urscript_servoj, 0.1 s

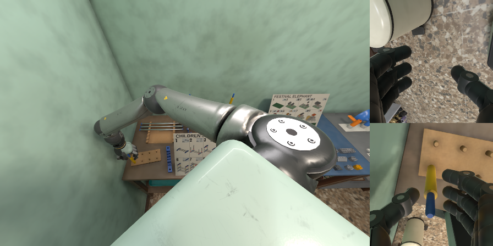R joints 80 -2 -119 58 -60 7 -100, 565 1 888, -1 1 -100, -27 -96 -1, 29, tips 0 -25 145, 23 22 147, 0 22 147, -23 22 147. L joints -8 12 -123 25 -12 -21 -108, -193 316 524, -32 25 -91, 50 -77 -39, 50, tips 0 34 145, 23 -33 147, 0 -33 147, -23 -33 147. Torso joints 896. Base. Head -41 52. Camera 110 -48 1616, 46 -41 -78, -66 -75 0
servoj([1.3948, -0.0309, -2.0800, 1.0072, -1.0409, 0.1161, -1.7518]) # right
rq_move(197) # right
set_thumb([0.000, -0.025, 0.145]) # right
set_index([0.023, 0.022, 0.147]) # right
set_middle([0.000, 0.022, 0.147]) # right
set_ring([-0.023, 0.022, 0.147]) # right
servoj([-0.1320, 0.2057, -2.1454, 0.4402, -0.2130, -0.3689, -1.8841]) # left
rq_move(154) # left
set_thumb([0.000, 0.034, 0.145]) # left
set_index([0.023, -0.033, 0.147]) # left
set_middle([0.000, -0.033, 0.147]) # left
set_ring([-0.023, -0.033, 0.147]) # left
set_torso([0.896])
set_base([0.000, 0.000, 0.0000])
set_head([-0.7217, 0.9006])

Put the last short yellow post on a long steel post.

servoj([1.3828, -0.0391, -2.0872, 0.9882, -1.0306, 0.1154, -1.7585]) # right
set_thumb([0.000, -0.024, 0.145]) # right
set_middle([0.000, 0.022, 0.146]) # right
set_ring([-0.023, 0.023, 0.146]) # right
servoj([-0.1326, 0.2049, -2.1453, 0.4384, -0.2130, -0.3679, -1.8844]) # left
set_thumb([0.000, 0.035, 0.145]) # left
set_base([0.000, 0.000, -0.0003])
set_head([-0.7205, 0.9001])
